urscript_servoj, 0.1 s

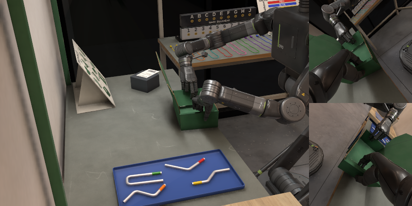R joints 61 38 -61 87 92 -70 -47, 484 -122 906, 0 0 -100, 8 100 0, 34, tips 15 28 125, 24 77 126, 6 76 125, -10 40 66, -21 39 60. L joints 47 22 -28 75 80 -92 -67, 501 116 907, 1 -15 -99, 9 98 -15, 3, tips 15 -35 123, 24 -52 126, 5 -54 125, -10 -43 56, -22 -41 51. Torso joints 320. Base. Camera 959 1402 1646, -17 -88 -44, -98 21 -6
servoj([1.0586, 0.6682, -1.0659, 1.5194, 1.6070, -1.2270, -0.8210]) # right
rq_move(165) # right
set_thumb([0.015, 0.028, 0.125]) # right
set_index([0.024, 0.077, 0.126]) # right
set_middle([0.006, 0.076, 0.125]) # right
set_ring([-0.010, 0.040, 0.066]) # right
set_little([-0.021, 0.039, 0.060]) # right
servoj([0.8243, 0.3841, -0.4949, 1.3156, 1.4045, -1.6119, -1.1634]) # left
rq_move(247) # left
set_thumb([0.015, -0.035, 0.123]) # left
set_index([0.024, -0.052, 0.126]) # left
set_middle([0.005, -0.054, 0.125]) # left
set_ring([-0.010, -0.043, 0.056]) # left
set_little([-0.022, -0.041, 0.051]) # left
set_torso([0.320])
set_base([0.000, 0.000, 0.0000])

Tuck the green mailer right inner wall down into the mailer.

servoj([1.0596, 0.6662, -1.0660, 1.5153, 1.6071, -1.2274, -0.8224]) # right
rq_move(175) # right
set_thumb([0.015, 0.032, 0.125]) # right
set_middle([0.006, 0.075, 0.125]) # right
servoj([0.8083, 0.3794, -0.5034, 1.2940, 1.3960, -1.6029, -1.1826]) # left
rq_move(255) # left
set_thumb([0.019, -0.062, 0.112]) # left
set_index([0.020, -0.037, 0.119]) # left
set_middle([0.005, -0.042, 0.118]) # left
set_little([-0.021, -0.041, 0.052]) # left
set_base([0.000, 0.000, 0.0001])
